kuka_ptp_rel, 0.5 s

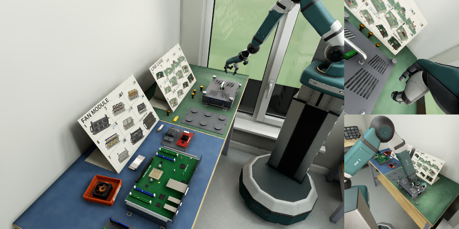R joints 88 42 117 -17 -12, 83 -535 98, -12 -4 -99, 19 -98 1, 21, tips 15 22 124, 15 72 125, 7 44 75. Torso joints 804. Base. Camera 1377 136 832, -57 -54 -62, -69 73 0

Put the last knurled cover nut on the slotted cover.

PTP_REL {A1 4.56, A2 4.42, A3 8.05, A4 -13.08, A5 -8.14}
GRIP(20.6)
